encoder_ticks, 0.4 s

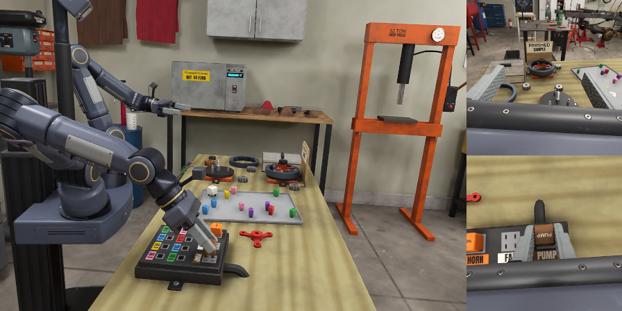R joints 103 34 79 96 129 -33 -5, 453 -566 79, 64 -11 -76, -17 -98 0, 27. L joints 44 -29 -1 140 90 60 49, 360 271 265, 94 -34 -7, -35 -94 -6, 110. Torso joints 410. Base. Camera 411 -1292 472, 11 96 -25, 99 -10 5
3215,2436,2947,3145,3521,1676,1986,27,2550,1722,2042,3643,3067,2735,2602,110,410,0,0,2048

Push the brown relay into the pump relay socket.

3211,2440,2936,3150,3514,1687,1989,1,2550,1722,2042,3643,3067,2735,2602,110,410,0,0,2048
